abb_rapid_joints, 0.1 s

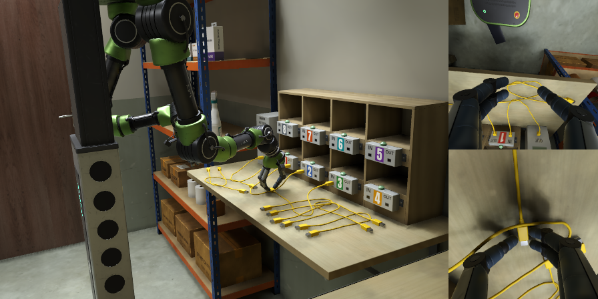R joints -26 9 82 -13 -55 -145, 536 6 878, -4 15 -99, -100 3 5, 17, tips 0 -17 144, 12 17 146, -12 17 146. L joints -27 -35 135 -43 -104 -66, 284 218 977, 27 0 -96, 0 100 0, 46, tips 0 32 145, 12 -32 146, -12 -31 146. Torso joints 755. Base. Camera -244 -1295 1402, 40 89 -23, 91 -42 -5
T_ROB_R: MoveAbsJ [-26.3,9.1,82.3,-12.9,-55.4,-144.6], vmax, fine, tool0;
T_ROB_R: g_MoveTo 17.0;
T_ROB_R: Set_thumb [0.0,-17.2,144.0];
T_ROB_R: Set_index [11.5,16.9,145.6];
T_ROB_R: Set_middle [-11.5,17.0,145.8];
T_ROB_L: MoveAbsJ [-27.4,-34.8,135.3,-43.4,-104.3,-66.3], vmax, fine, tool0;
T_ROB_L: g_MoveTo 46.3;
T_ROB_L: Set_thumb [0.0,32.1,145.0];
T_ROB_L: Set_index [11.5,-31.6,146.1];
T_ROB_L: Set_middle [-11.5,-31.1,146.3];
Set_torso [754.6];
Set_base [0.0,0.0,0.0];

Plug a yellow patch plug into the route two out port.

T_ROB_R: MoveAbsJ [-25.5,8.5,82.7,-12.3,-55.0,-145.5], vmax, fine, tool0;
T_ROB_R: g_MoveTo 22.7;
T_ROB_R: Set_thumb [0.0,-21.0,145.8];
T_ROB_R: Set_index [11.5,19.1,146.5];
T_ROB_R: Set_middle [-11.5,19.1,146.7];
T_ROB_L: g_MoveTo 46.5;
T_ROB_L: Set_thumb [0.0,32.7,145.1];
T_ROB_L: Set_middle [-11.5,-31.4,146.3];
Set_base [0.1,0.0,0.0];
